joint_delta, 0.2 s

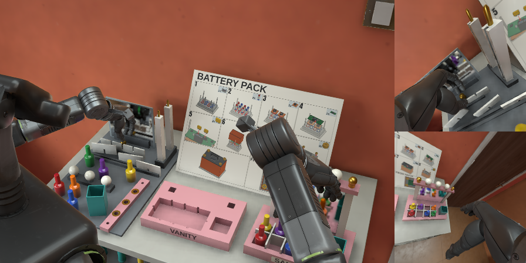R joints 105 63 -74 117 -108 97 -116, 460 -290 342, -1 0 -100, 96 -26 0, 96, tips 15 -12 123, 21 106 124, 4 106 125, -13 107 122, -28 104 102. L joints 44 54 -37 91 36 -68 44, 571 409 91, 6 2 -100, -94 -32 -6, 19, tips 15 -29 125, 24 -64 125, 6 -64 125, -10 -40 67, -22 -39 60. Torso joints 267. Camera -201 -626 1039, 59 55 -59, 68 -73 -1

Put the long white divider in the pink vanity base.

L484494498490481521511501t500500500i500499500m500500500l500500500
